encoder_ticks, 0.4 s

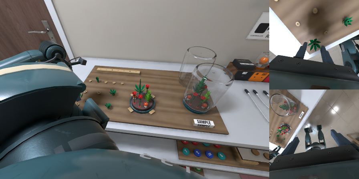R joints 154 13 -126 72 -28 100 -136, 408 -85 1274, 0 0 -100, 0 -100 0, 110. L joints 101 137 -98 130 -96 94 -12, 138 507 910, 1 0 -100, -9 -100 0, 47. Torso joints 364. Base. Head 47 44. Camera 85 60 1296, 49 52 -70, 73 -69 0
3805,2194,618,2872,1725,3191,505,110,3192,3606,933,3531,954,3116,1916,47,364,0,0,2048,2580,2550

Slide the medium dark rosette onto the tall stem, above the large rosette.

3805,2194,618,2872,1725,3190,505,110,3165,3432,1039,3585,1056,3166,2123,47,364,0,0,2048,2580,2550
